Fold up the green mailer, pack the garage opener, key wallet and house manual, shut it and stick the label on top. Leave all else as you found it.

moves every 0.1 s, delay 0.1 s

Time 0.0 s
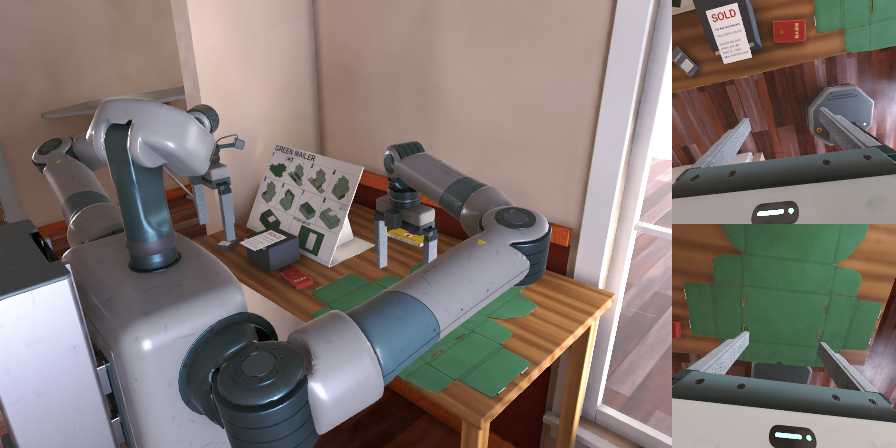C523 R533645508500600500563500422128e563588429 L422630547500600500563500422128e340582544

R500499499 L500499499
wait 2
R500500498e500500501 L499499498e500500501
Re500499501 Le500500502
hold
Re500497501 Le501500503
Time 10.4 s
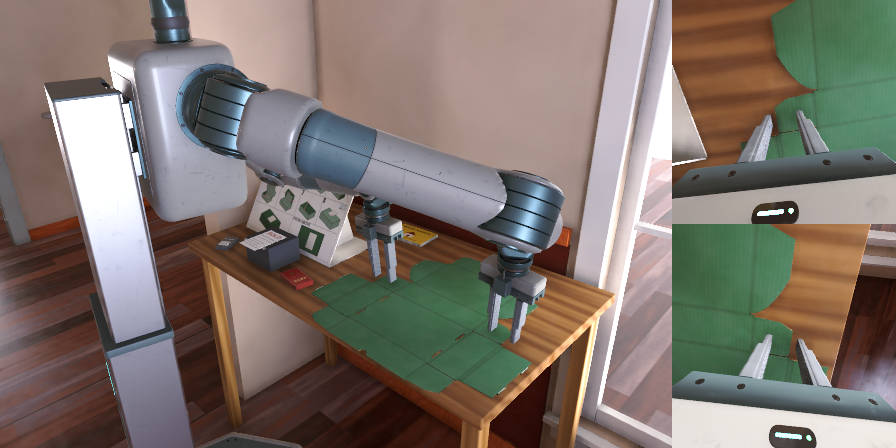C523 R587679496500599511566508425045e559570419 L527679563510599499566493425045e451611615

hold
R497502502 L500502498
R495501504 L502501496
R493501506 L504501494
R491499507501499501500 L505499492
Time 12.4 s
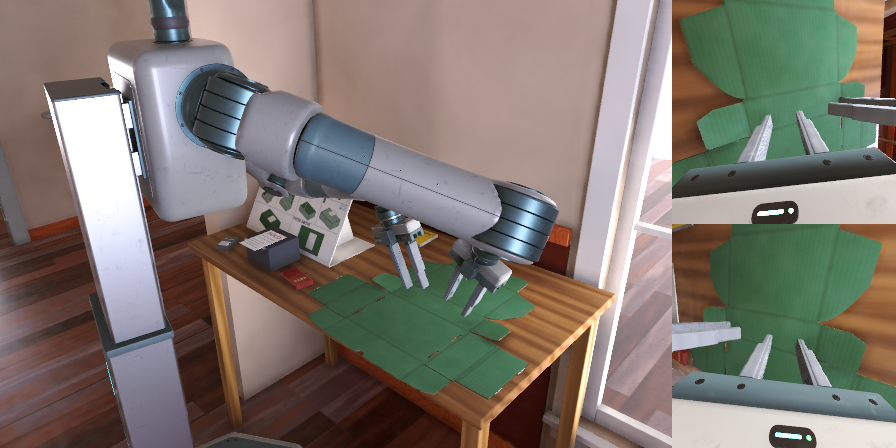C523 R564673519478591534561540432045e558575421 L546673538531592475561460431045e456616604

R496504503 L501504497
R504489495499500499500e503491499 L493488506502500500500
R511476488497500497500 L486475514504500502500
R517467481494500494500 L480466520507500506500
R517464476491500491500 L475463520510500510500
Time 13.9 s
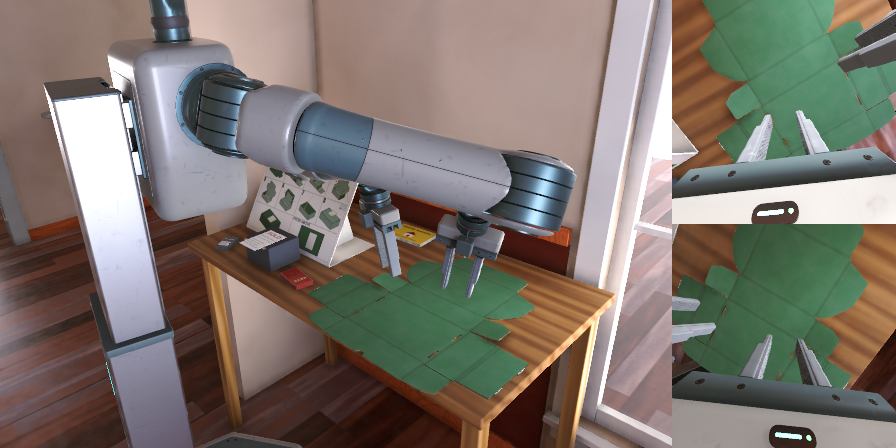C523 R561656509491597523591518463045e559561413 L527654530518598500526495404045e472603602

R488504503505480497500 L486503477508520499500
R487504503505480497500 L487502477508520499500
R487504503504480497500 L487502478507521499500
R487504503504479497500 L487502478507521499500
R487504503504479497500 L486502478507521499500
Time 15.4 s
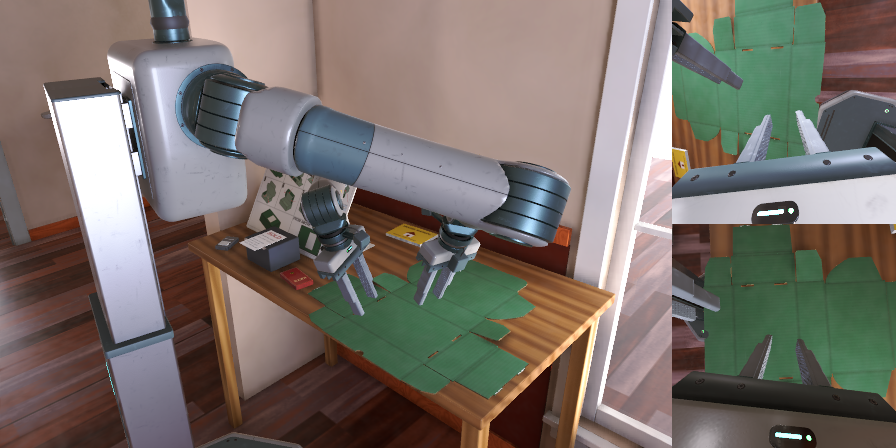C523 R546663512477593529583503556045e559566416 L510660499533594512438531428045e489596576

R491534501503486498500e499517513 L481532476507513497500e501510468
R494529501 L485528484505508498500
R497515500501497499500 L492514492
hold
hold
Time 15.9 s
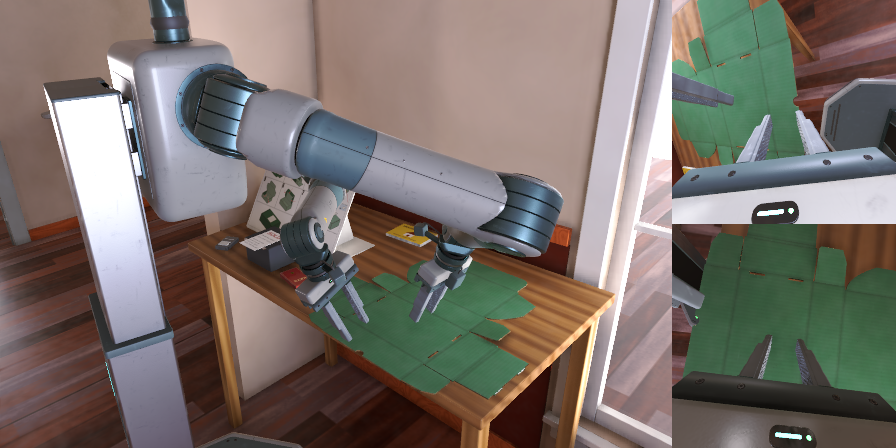C523 R544673513475593528575500566045e559571419 L505669493537592515430538439045e489599567

hold
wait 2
R498498501 L498499501
hold
L498498501
R498498501
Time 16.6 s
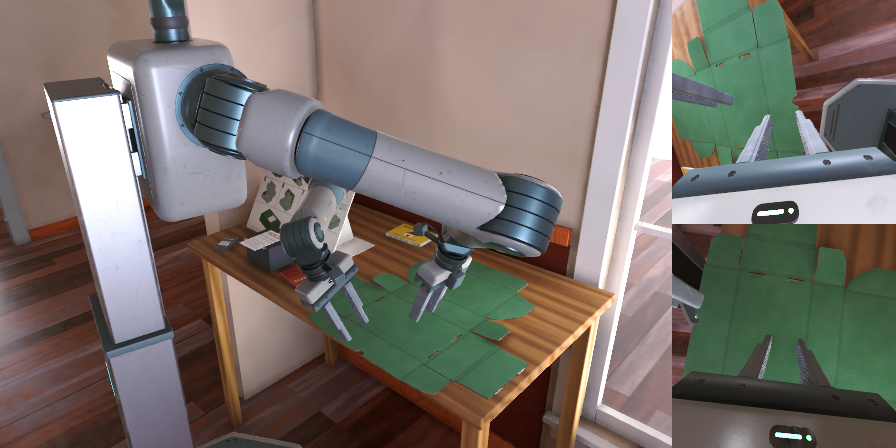C523 R544673513475593528575500566045e559571419 L504669493537592514430537439045e489599567

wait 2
R499499500
R499502500 L499505501500500500530
R499508501 L500514502
R499514502 L501522504
R499517503 L502525505
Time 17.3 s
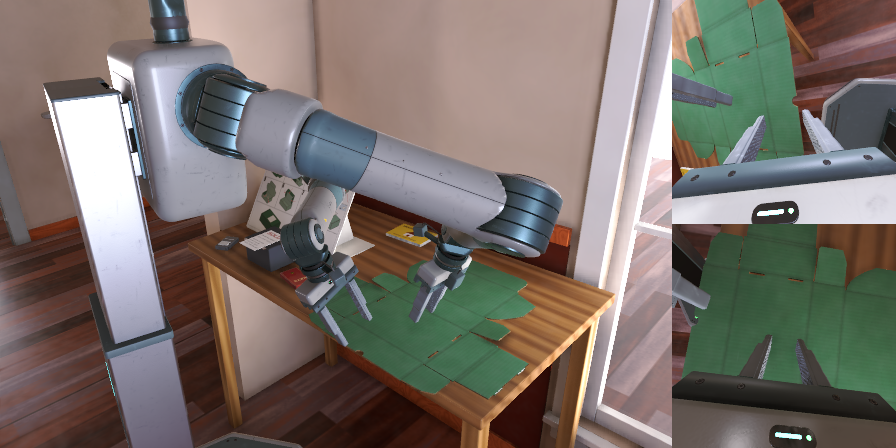C523 R543675513475593528575500566045e559572420 L505672493537592514430537439075e488601568

R499514503 L503521506
L504512507
L506504507
L507500508
L507494507
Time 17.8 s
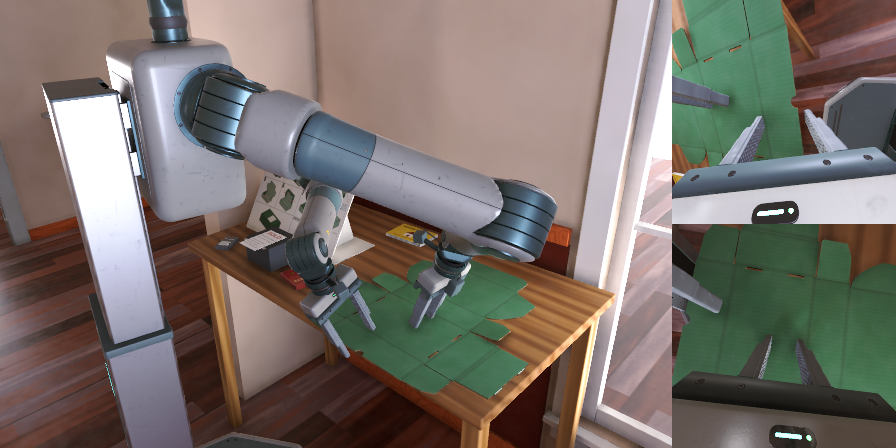C523 R544678514475593528575500566045e558574421 L507678496537592514430538439075e487602570

L505484506e507489506
L505475506e509485506
L508471508500499499500e510483508
L511471510
L514473513
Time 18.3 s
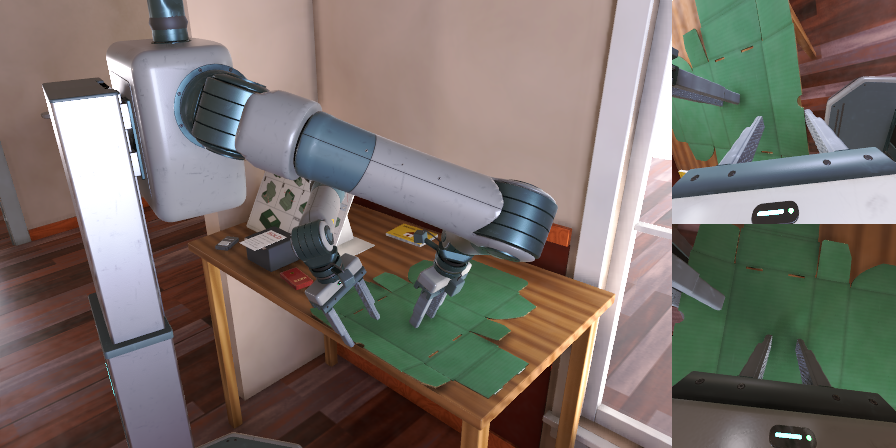C523 R544678514475593528575500566045e558574421 L509671499536592514430537438076e490596573

L518476517
L522479521
L526485525
L529491527500500499500
L529501529500500500500
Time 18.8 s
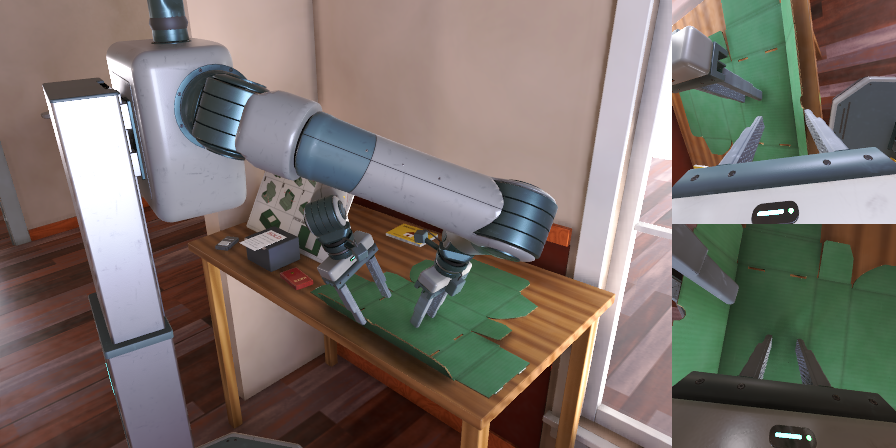C523 R544678514475593528575500566045e558574421 L518662506536592514430537438076e492589582

L528509528498499501500e496490524
L525518526497499503500
L521525523496500504500
L516527517496500504500
L509527512497500504500
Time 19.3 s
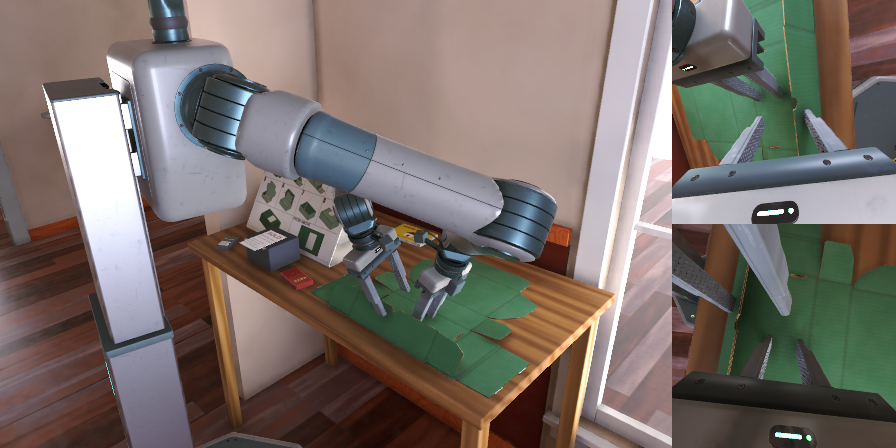C523 R544678514475593529575500566045e558574421 L530668516532594509429530437075e489587591

L506524509498500502500
L505523508
hold
hold
L502517506503499497500
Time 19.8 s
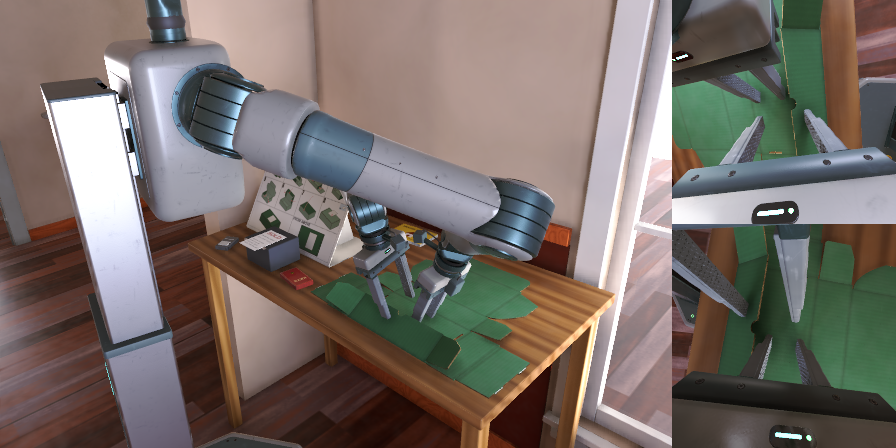C523 R544678514475593528575499566045e558574421 L531670517526597504427522436075e488588593

hold
L499509503502499497500
L495496499501499499500
L487487492498499502500
L479483483495500505500
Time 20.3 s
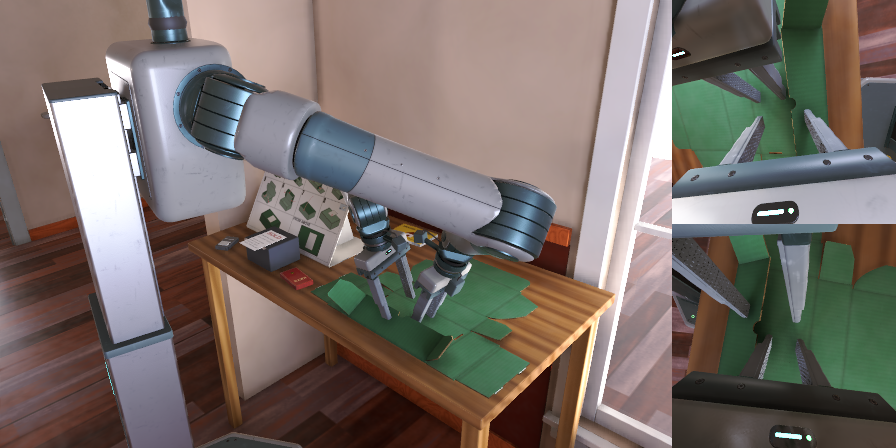C523 R544678514475593529575500566045e558574421 L530670517525597504427522435075e488588593

L473489477492500507500
L469500474491500508500e495509498
L468510475491500507500e491515499
L468516477491501506500e488519501
L474515483493500503500e487518502
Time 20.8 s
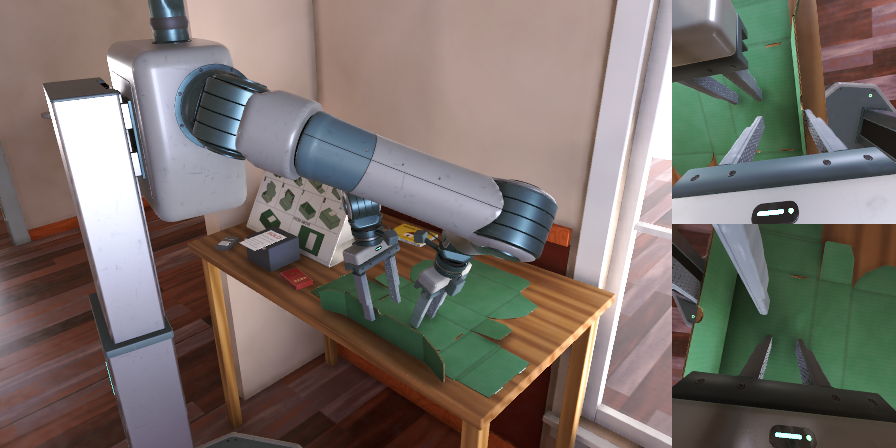C523 R544678514475593529575500566045e558574421 L518669507514599493426506433075e485593593

L484509491495500502500
hold
hold
L499500501500500500500
hold
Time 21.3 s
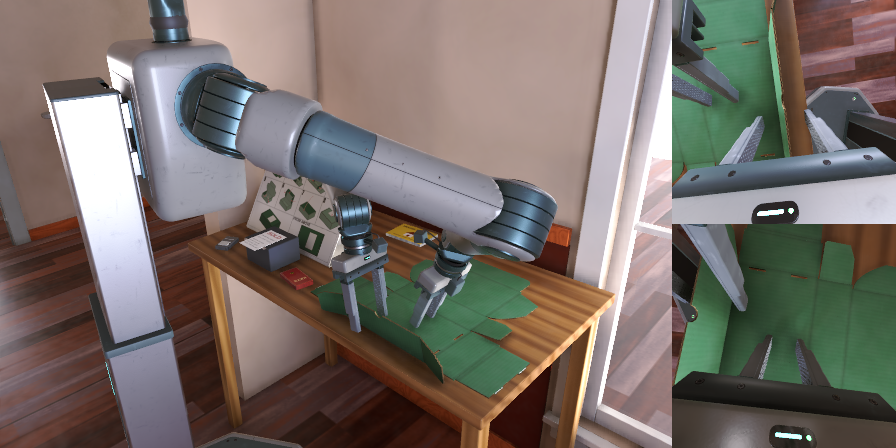C523 R544678514475593529575500566045e558574421 L513672504511599487425500433075e483595594

R498493494499499499530 L499500501500500500460
R498474485497499497500 L499499500500500500460
R499455478495500496500 L499499500500500500460
R499444473495500495500 L499499499500500499465
R495450466495500495500e499466471
R490463456495500496500
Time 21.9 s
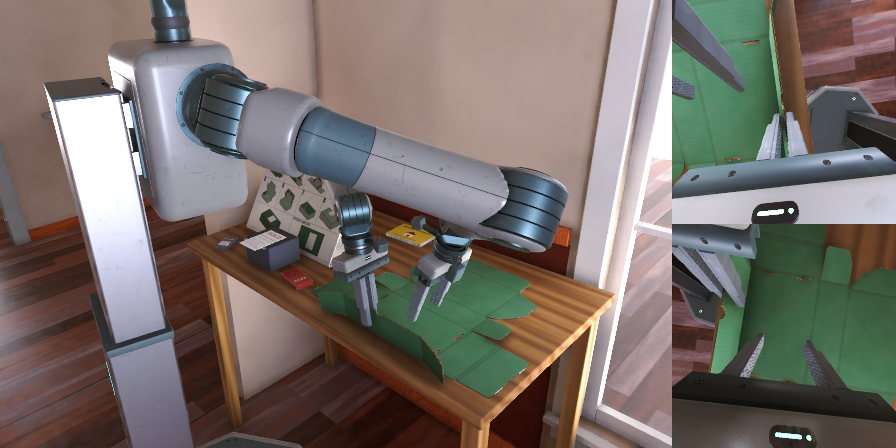C523 R544663506480595524575499567075e558563411 L513672504512598487425500433003e483595594

R484479447495500497500 L499500501500500500500
R480491442496500497500
R477497440497500498500
R476500440497500498500
R476500440497500498500
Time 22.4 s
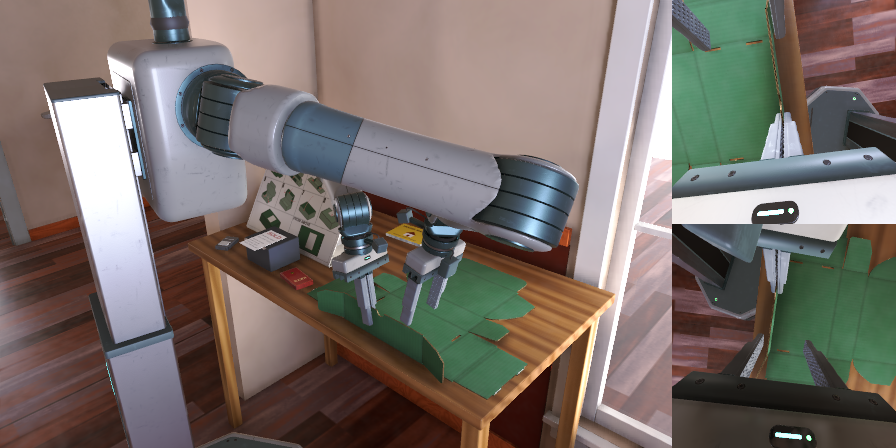C523 R536656482485597518575499566075e549556390 L513672504512598487425500434003e483595594

R476500440497500498500
R477505442497500498500
R480513446497500498500
R489526459
R501539478
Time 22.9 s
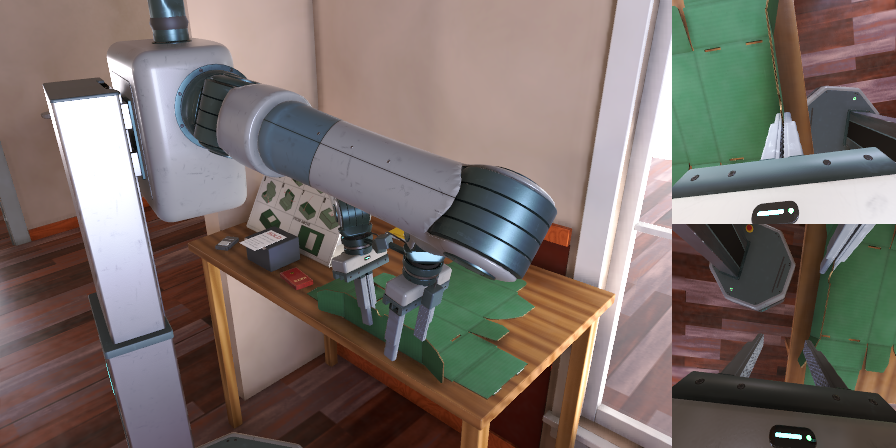C523 R526659457488598514575499566075e534553371 L513672504512599487425500433003e483595594

R517539498e513512516
R532527513e522509526
R542511525e524506529
R542502533
R532499541
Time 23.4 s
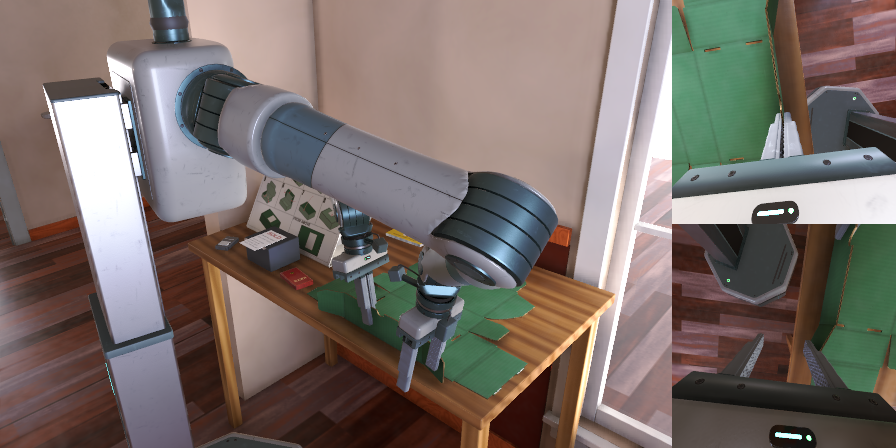C523 R537671458488598513575500567074e542557381 L513672504511599487425500433003e483595594

R518499547
R501498550
R484498548500500499500
R470498540
R463499529e511513527
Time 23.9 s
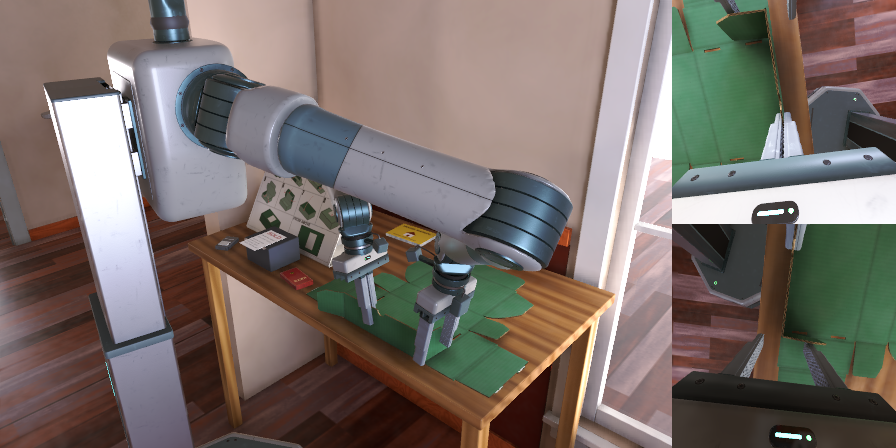C523 R541671478488598513575500567074e552563397 L513672504512599488426500433003e483595594

R468499517
R481499508
R492499503
hold
hold
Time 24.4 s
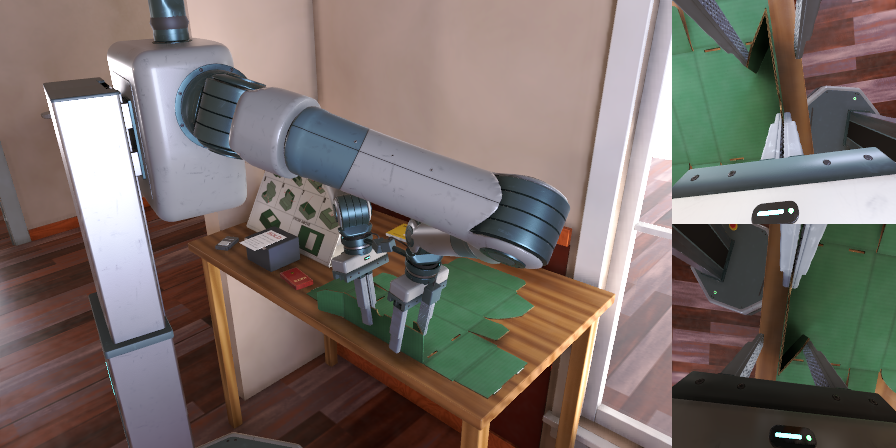C523 R532671485488598513575500567075e553566402 L513672504512599488426500433003e483595594

R499499500500500500460 L499500500500500500540
R499499500500500500460 L499500500500500500540
R499499500500500500460 L499500500500500500540
R499499500500500500465 L499499500500500500540
hold
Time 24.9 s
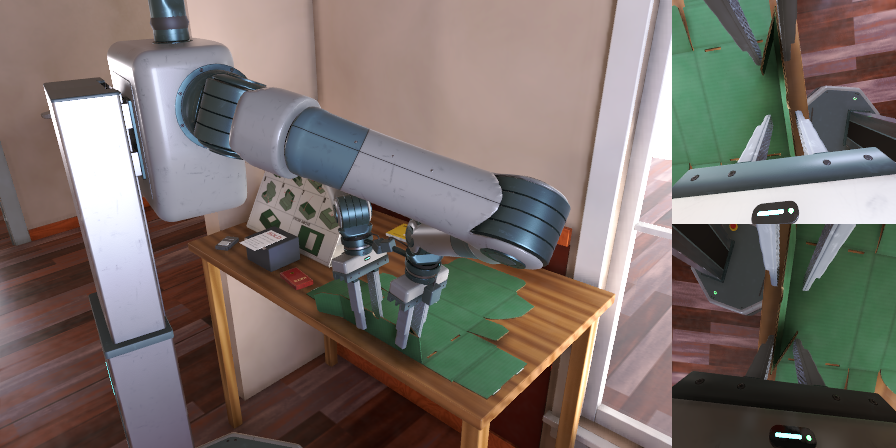C523 R532671485488598513575500566011e553566402 L513672504512599488426500433058e483595594

hold
L497495501
L489478503
L479461505
L465456505
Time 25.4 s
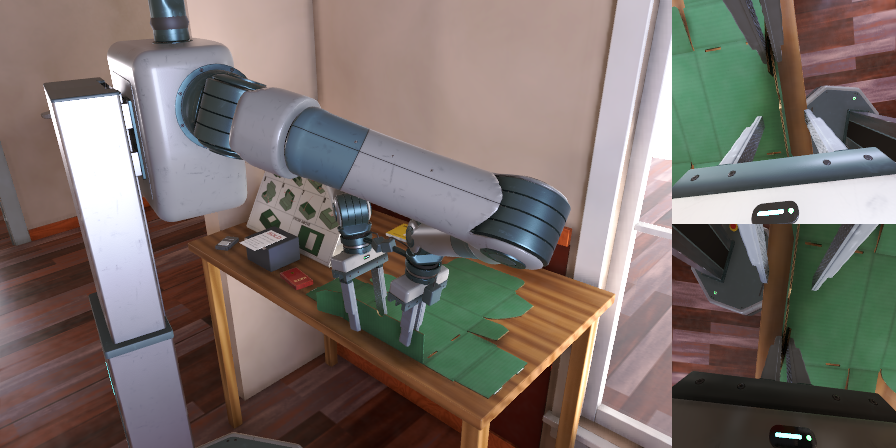C523 R532671484488598513575500566009e553565402 L511668504512599488426500433075e484593596

L452463505
L442478503
L437491502e490510507
L435503501
L439512503
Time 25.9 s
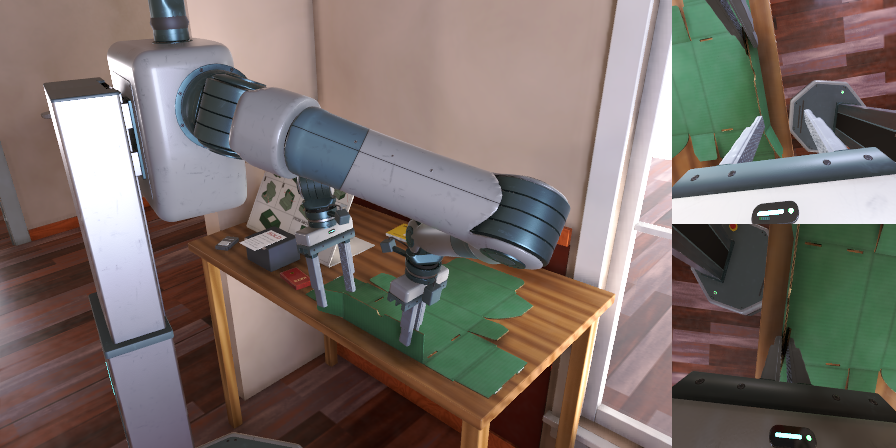C523 R532671485488598513575500566009e553566402 L489656507512598487426501433075e480595600

L456530506
L477543512
L500539525
L516523538
L529508544e488473542
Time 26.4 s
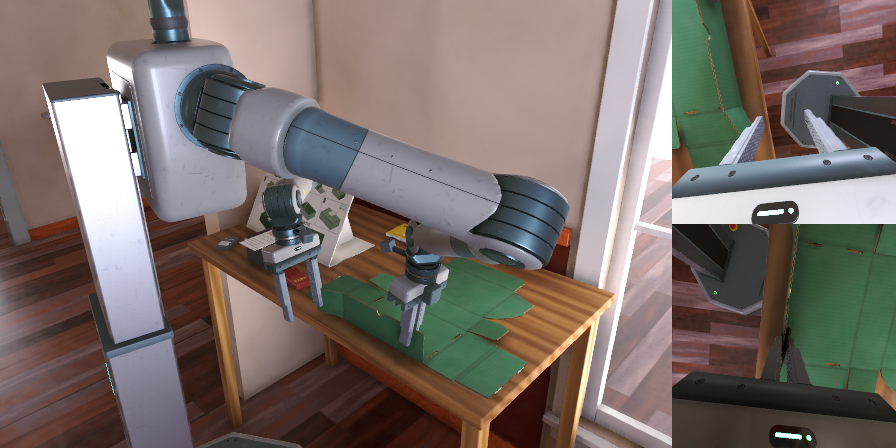C523 R532671484488598513575500566009e553566402 L477670513512599488426501433075e470601608

L537502541e495469535
L545500527e505472520
L550499512
L549499492
L544498476500500499500
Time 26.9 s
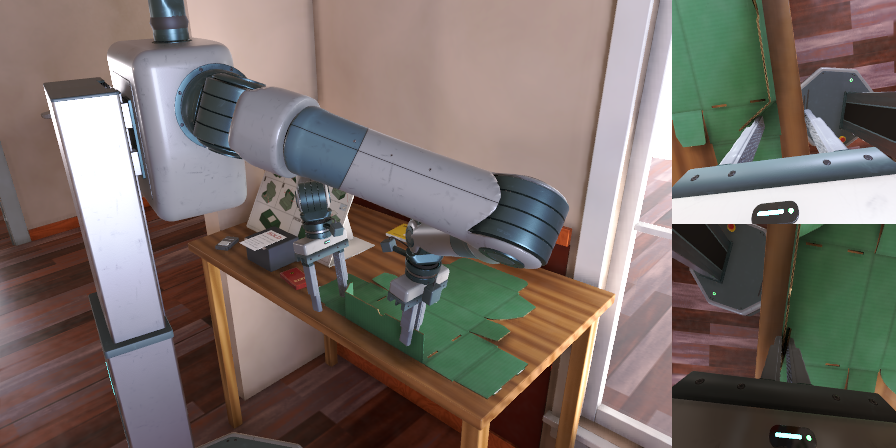C523 R532671485489598514576500565009e553565401 L496672525511599488426500433075e473591614

L532499465
L521498464
L510499475
L503499488
hold
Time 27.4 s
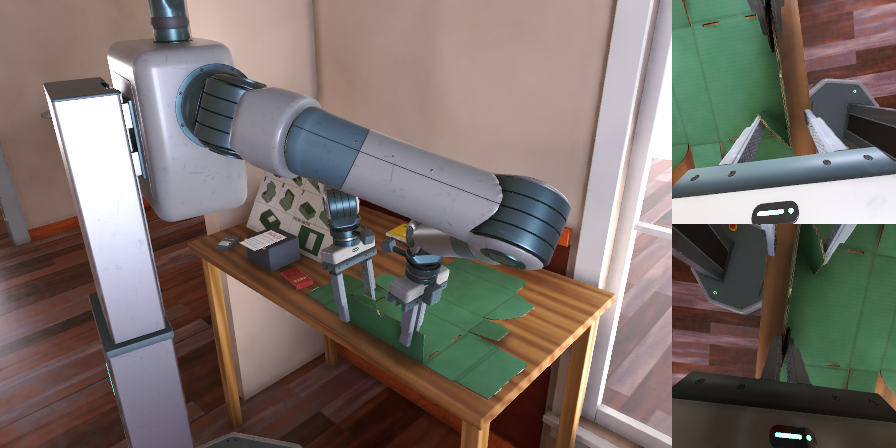C523 R532671484488598513575500566009e553565402 L507671512511599488426500433075e481592602

hold
hold
R499499500500500500540 L499499500500500500460
R499499500500500500540 L499499500500500500460
R499499500500500500540 L499499500500500500460
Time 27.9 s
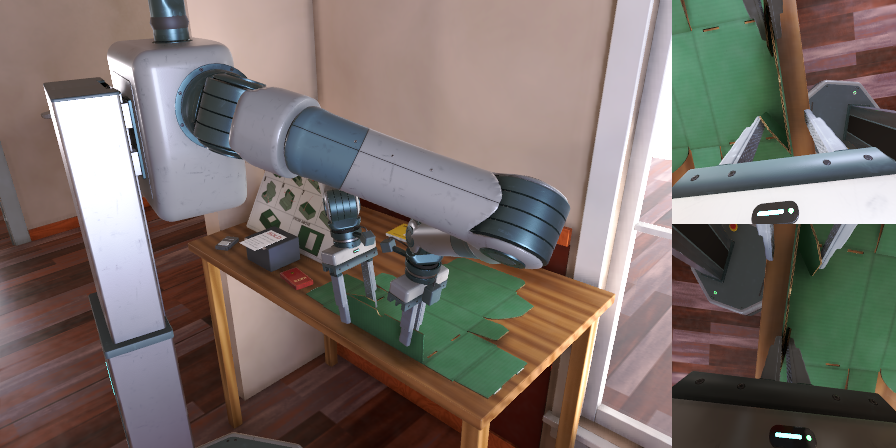C523 R532671485488598513575500566024e553565402 L508671512512599488426500433052e481592602

R499499500500500500536 L498499500500500500463
hold
hold
hold
hold
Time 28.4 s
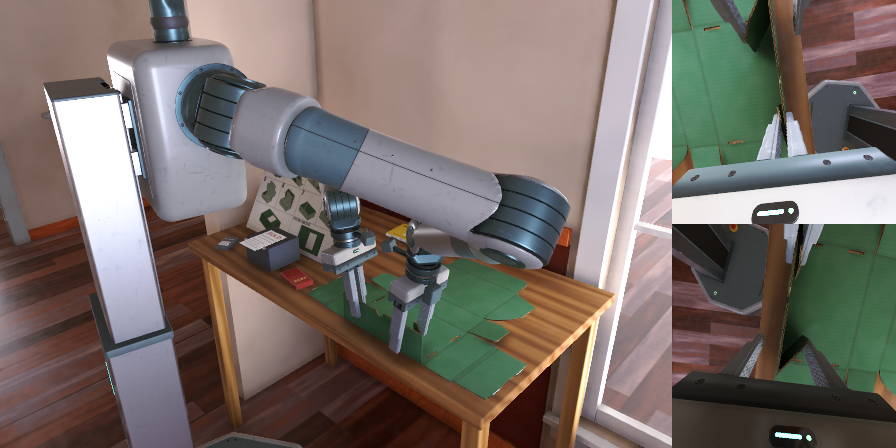C523 R532671484488598514575500566075e553565401 L507671512512599488426500433010e481593602

R500499502
R508494508
R517487514
R519470513
R516456507499501499500
R514454504497505499500
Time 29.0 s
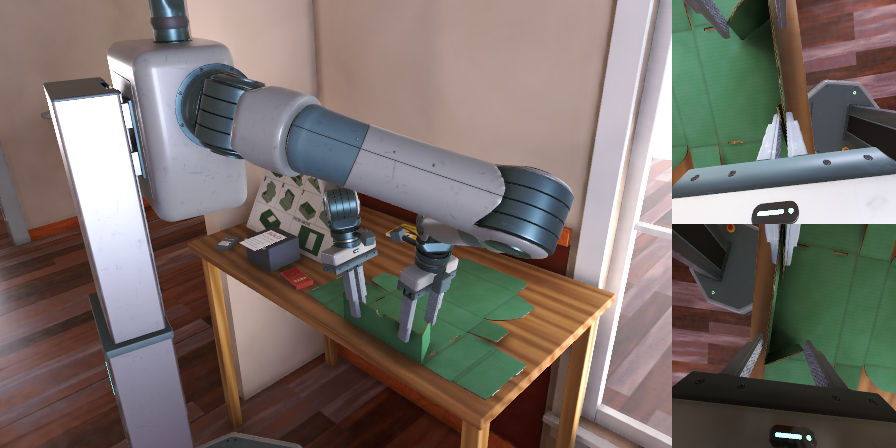C523 R538663488488598513575500566075e555561403 L507671512512599488426500433010e481593602

R515463505495511500500
R517479508493516501500
R520491512493519501500
R520498513492520500500
R520499513492521500500e510500528
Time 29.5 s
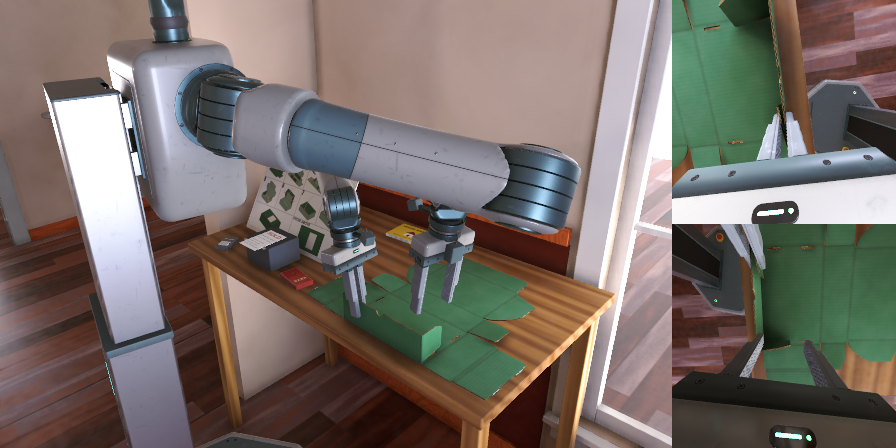C523 R547653492490599507588506547075e558557408 L507671512511599488426500433010e481593602

R519499513491521499500e511497528
R519499512491521500500
R518500513492521500500
R519499513492521500500
R518499512492521500500
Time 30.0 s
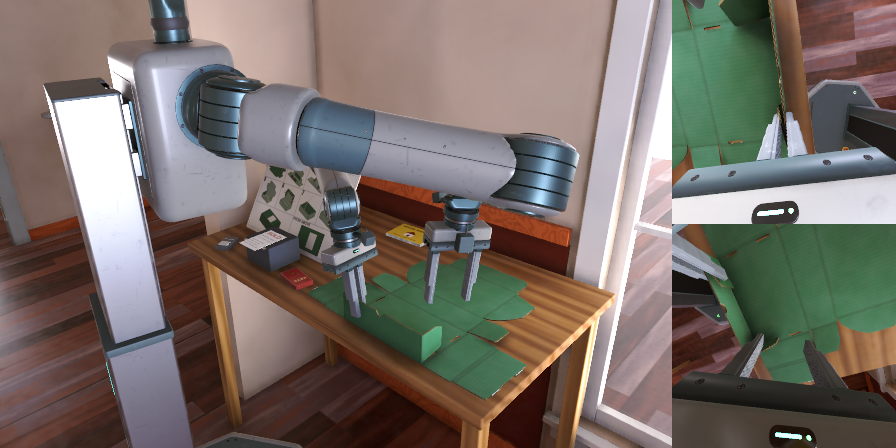C523 R556653497489599497598511515075e562556420 L507671512511599488426500433010e481593602

R519499513492521499500
R518500513491521500500 L499500500
R518499513491521500500
R518499513492521500500
R518499513492521499500
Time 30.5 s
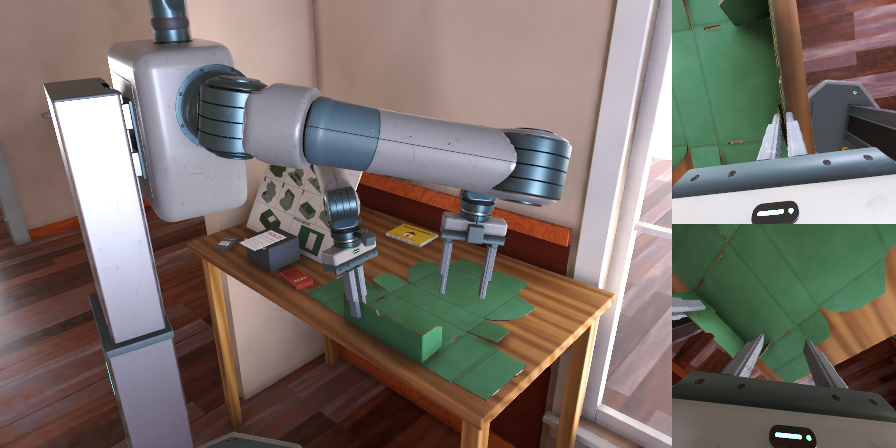C523 R565654502486598488597512480075e565557431 L507671511512599488426500433010e481593601

R518499513492521499500
R517499513491521500500
R517499513492520500500e502501533
R517499513492520500500
R518498513492520499500
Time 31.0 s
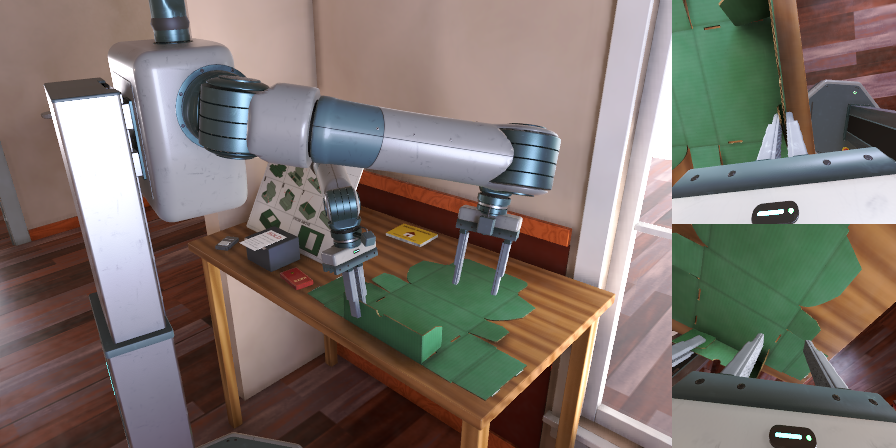C523 R574654508480596481586508449075e566558444 L507671512512599488426500433010e481593601

R517500513492521500500
R514508510492520500500
R509519506492518500500
R501529500493512501500
R494535495
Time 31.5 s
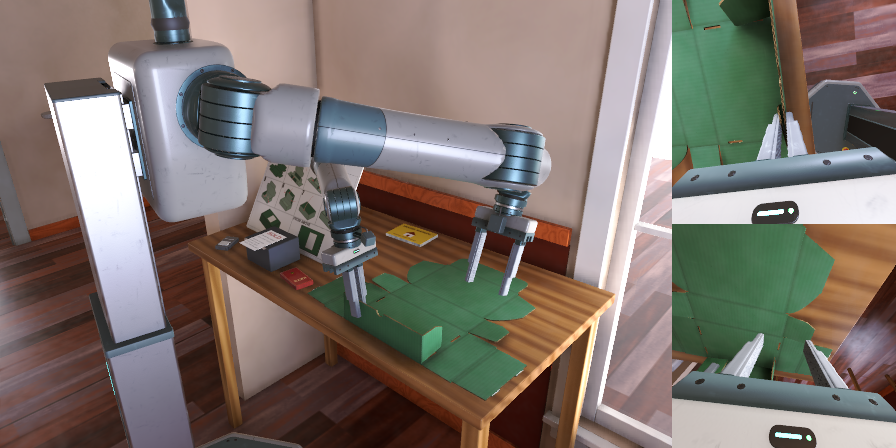C523 R580659511472593476568501426075e565563456 L507671512511599488426500433010e481593601

R489539490498502501500
R488537490499500501500e493522506
R491525493
R495511497
R498502499
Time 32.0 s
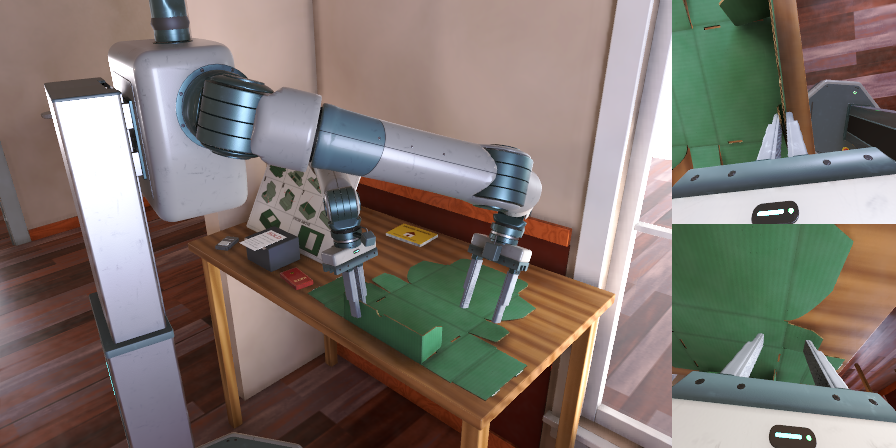C523 R576673508470592474567501425075e563571458 L507671511511599488426500433010e481593601

hold
hold
R508493489504501499470
R516488479508502499500
R517488476514503498500
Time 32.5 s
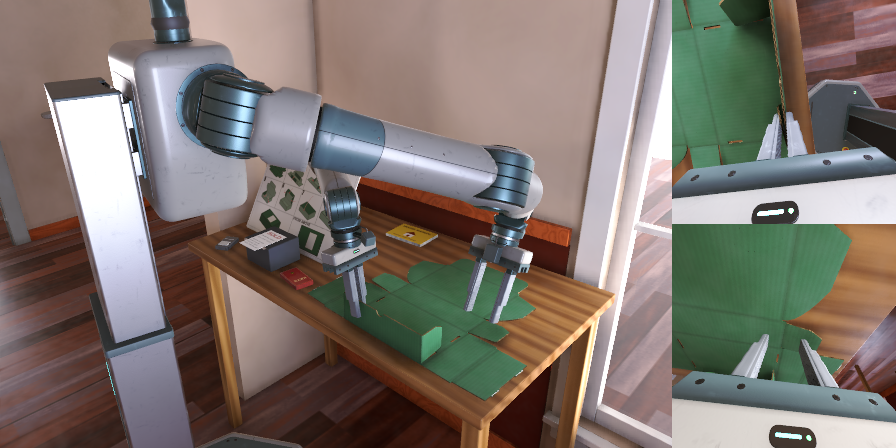C523 R579672505471593478566503425045e564570452 L507671512511599488425500433010e481593601

R510493481518503498500
R505497486521504498500
R504498489522504498500
R504498490522504498500
R504498490522504498500e488502449
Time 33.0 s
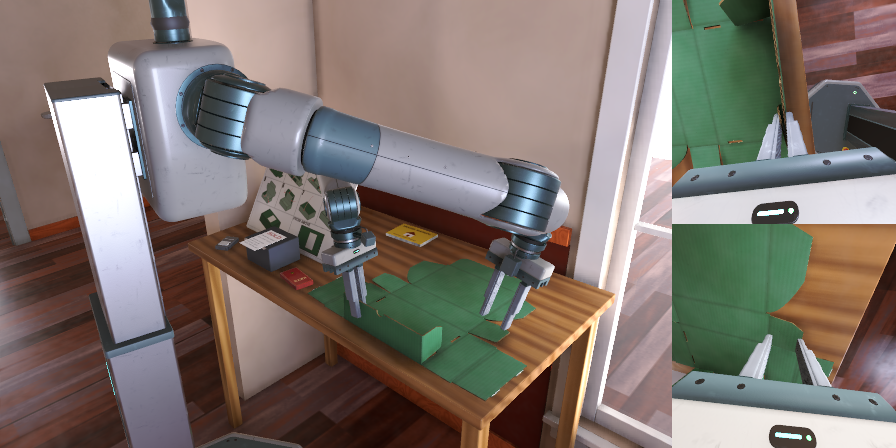C523 R582670498474596509562523425045e561569425 L507671511511599488426500433010e481593601

R504499489521504498500
R503501489520504498500
R501510493515503498500
R498517498509502499500
R494516506
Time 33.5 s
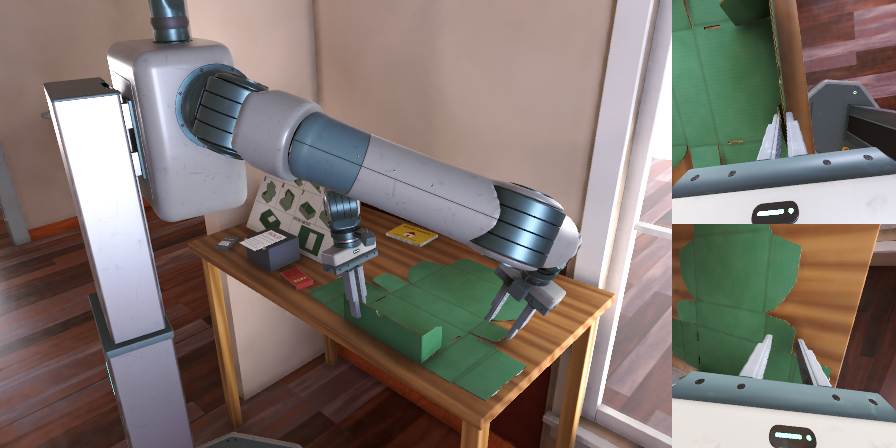C523 R584673494478591535560540431045e555572409 L507671511512599488426501433010e481593602

R491507510
R490493510
R491483508
R489476509
R487473512500500500500
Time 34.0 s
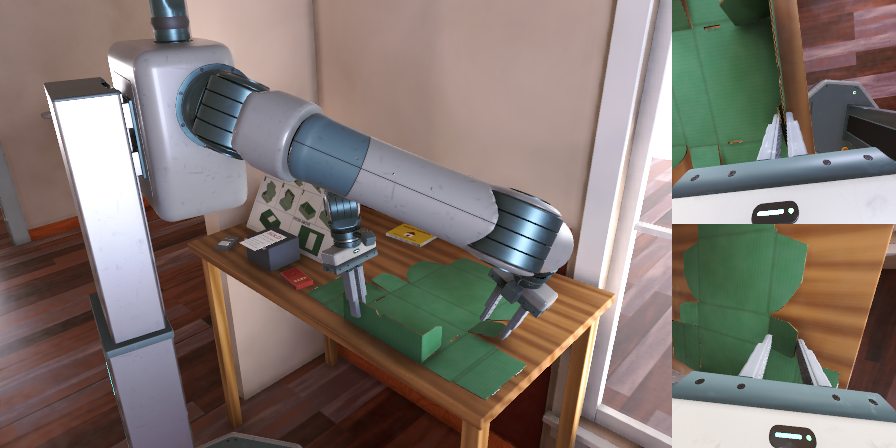C523 R581671498479591535560541431045e555571409 L507671512511599488426500433010e481593602

R484475516499500499500
R481480520498500498500e506489507
R478489524e507494514
R475498526499500499500
R474506527 L499499500
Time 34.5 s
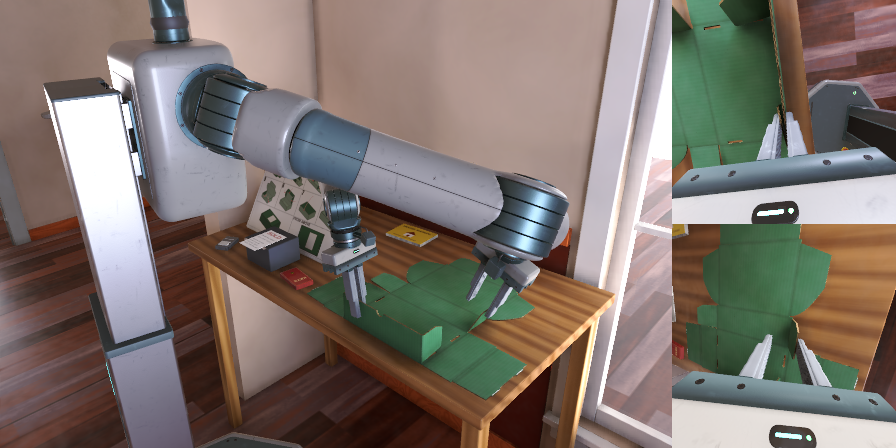C523 R573664507481592533561538430045e557568412 L507671512511599488426500433010e481593602

R474510526501500501500
R476515525502500502500
R478518522502500502500
R482519519
R486518514
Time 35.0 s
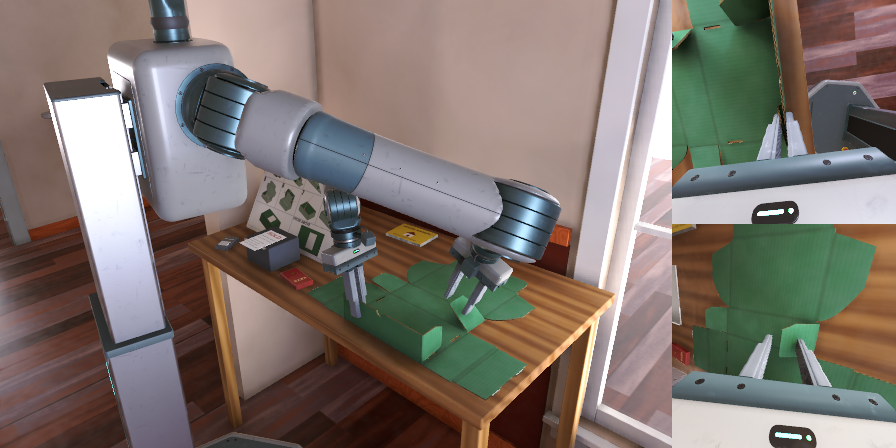C523 R563671518479591535560540431045e558574419 L507671512512599488426500433010e481593601

R491512508
R496503503
R503490495499500499500
R509480489497500498500
R515477483492499498500e507480500
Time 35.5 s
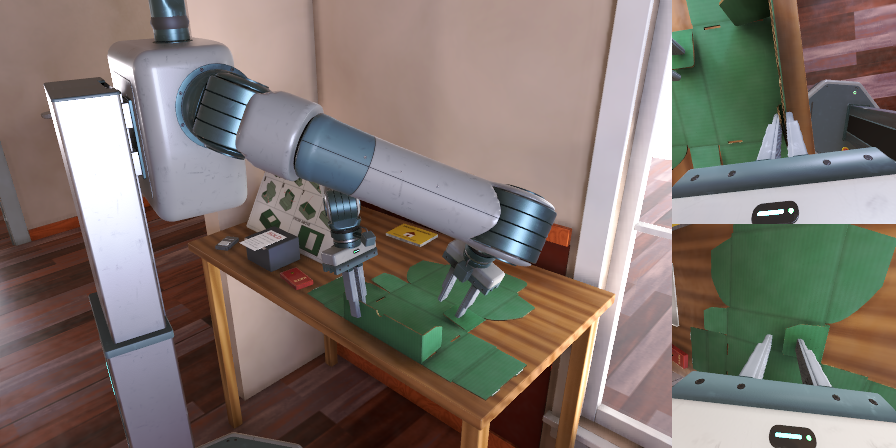C523 R563671518480592534560539430045e558574420 L507671512511599488426500433010e481593601

R516481481486497499500e510479513
R515488482482496500500e511483525
R514494485481496501500e510489533
R512500488480497502500e509494541
R511505490480497503500
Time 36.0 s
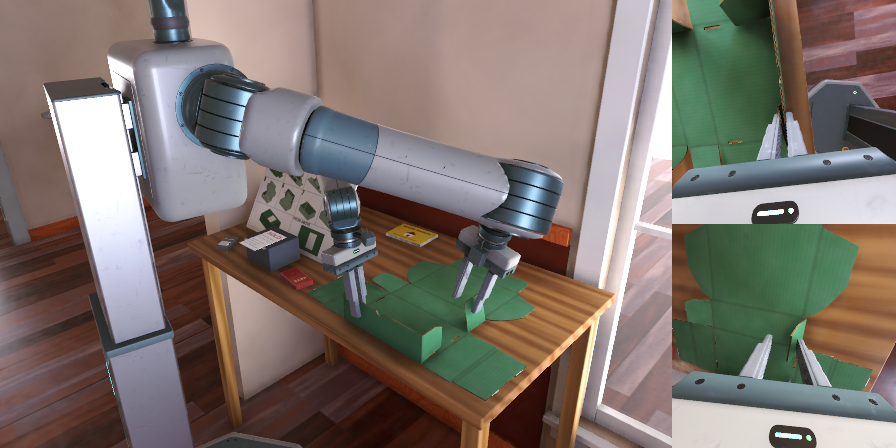C523 R570667510478597509563522426045e562567429 L507671512511599488426500433010e481593601

R509509493480497504500
R508512494480498504500
R507513495480498504500
R507512496481498503500
R504507497487499502500
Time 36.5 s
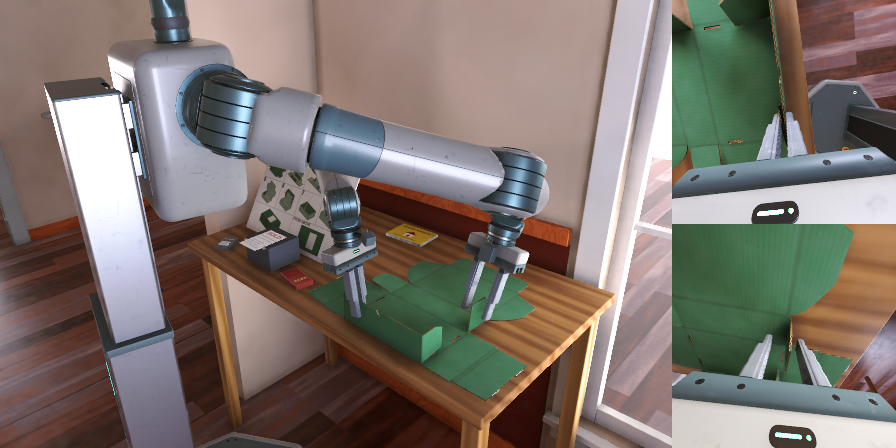C523 R574672507470593479565504424045e563570451 L507671512511599488426501433010e481593601

hold
hold
hold
R499499500
R499499501500500500460
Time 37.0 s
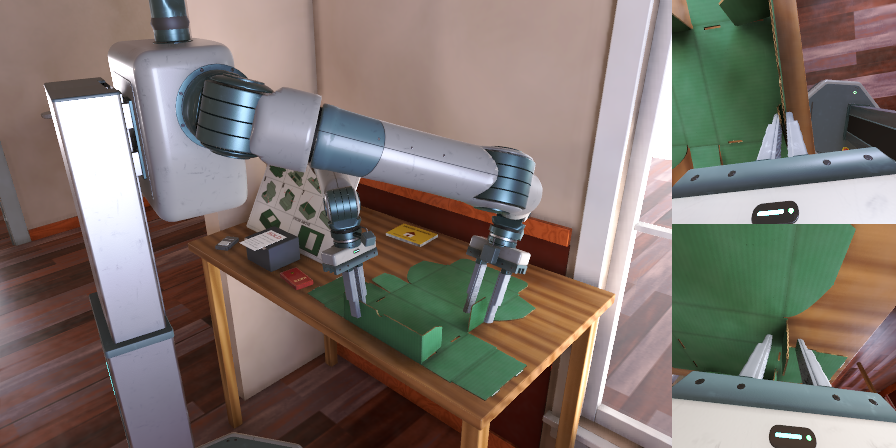C523 R575673507470592474565500424045e563571456 L507671511511599488426501433010e481593601

R499499501500500500460
R498499501500500500475
hold
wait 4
R499499500501500499500
R498497499505500494500
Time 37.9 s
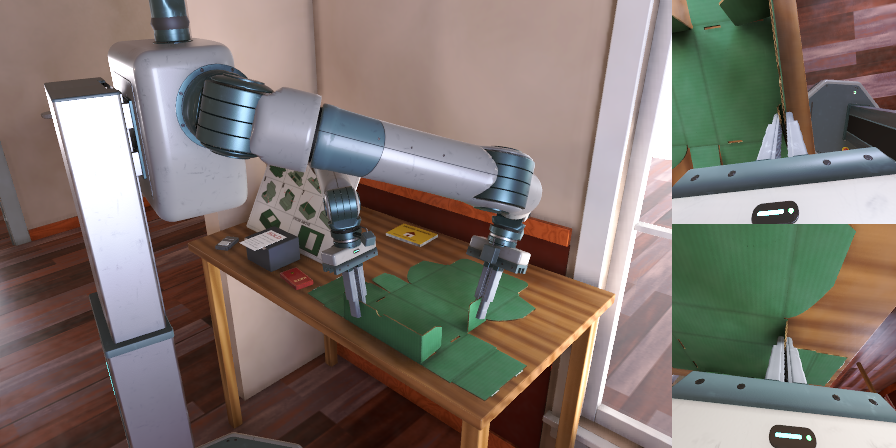C523 R575673507470592474565500424002e563571456 L507671512511599488426500433010e481593601

R496495498510500488500
R495493496514500484500
R495493495516500484500
R494493495516500484500e500488452
R494493496516500484500
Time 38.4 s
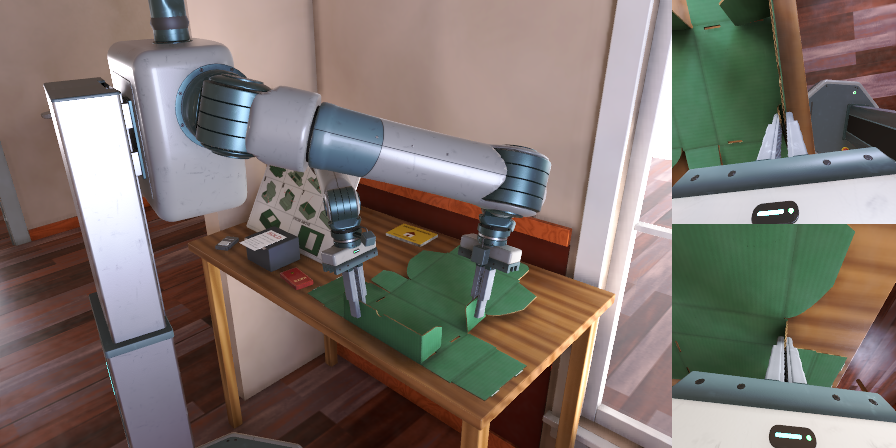C523 R573671506488599490565500424002e564566436 L507671511511599488425500433010e481593602

R494494496516499483500
R493494496516499483500
R493495495516500483500
R493495495515500483500
R493496495515500483500
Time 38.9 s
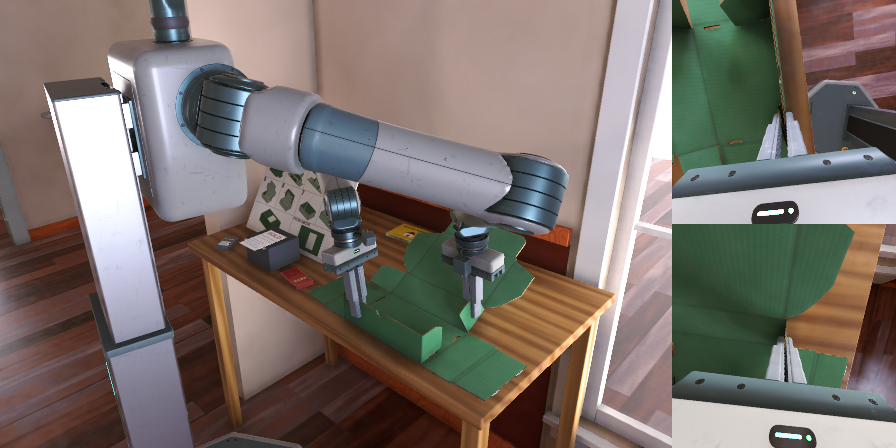C523 R571669503515598513565500424002e560566417 L507671511511599487425500433010e481593602

R493496495516499483500
R493497495516499483500
R493498494516499483500
R493498494515499483500 L499499500500500499500
R493499495515500483500e477523472
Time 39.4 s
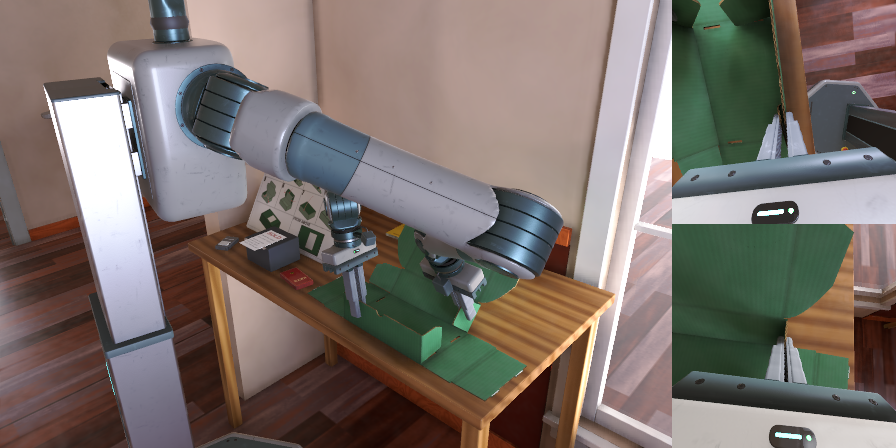C523 R568668501540585534565500424002e550574401 L507671511511599488426500433010e481593602

R493500495515500483500e478522476
R493500495516499483500
R493501495516499483500
R493501495515499483500
R493502495515500483500
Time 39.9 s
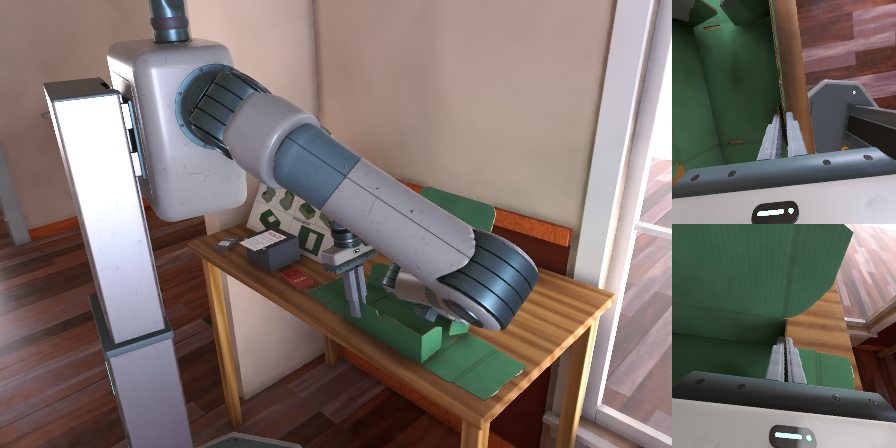C523 R565668498559563551565500424002e539585391 L507671512511599488425500433010e481593602

R493502495515500484500
R495500497511500488500
hold
hold
R499499501
